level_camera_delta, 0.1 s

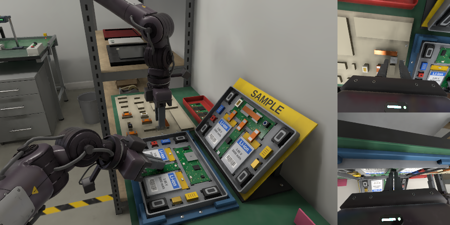R -27 376 435, 67 59 45, -55 -1 83, 2. L -29 374 644, 0 100 0, 28 0 -96, 30. Base. Camera 399, 0 47 88, 100 0 0

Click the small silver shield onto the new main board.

R499513497497500502504 L501508500500500500500 B500500500
